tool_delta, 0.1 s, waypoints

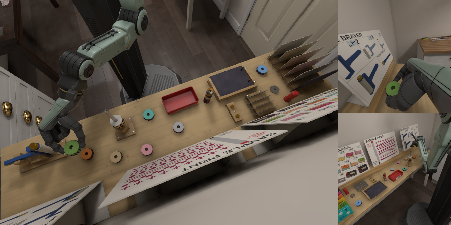R -346 540 95, 20 72 -66, -95 0 -30, 28, tips 20 23 149, 19 86 150, 8 54 76, -14 51 67. Base. Camera 740, -4 93 36, 100 4 0

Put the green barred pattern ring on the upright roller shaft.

R504444449503500498486t501518497i503481496m500500500r500500501 B500500500
